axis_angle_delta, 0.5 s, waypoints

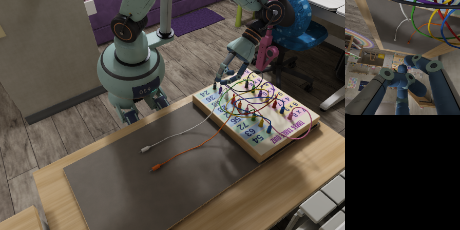R 417 106 200, 1 -74 -68, 95 -21 24, 19, tips 0 28 102, 10 6 146, -10 6 147. Base. Camera 948 -386 780, -61 34 -72, 54 84 -7

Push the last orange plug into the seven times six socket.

position: 1.5 -9.0 0.0; rotation: -0.01 0.73 0.68 31.6; thumb: 0.0 0.0 -0.1; index: 0.0 0.0 0.0; middle: 0.0 0.0 0.0
base: 0.0 0.0 0.0
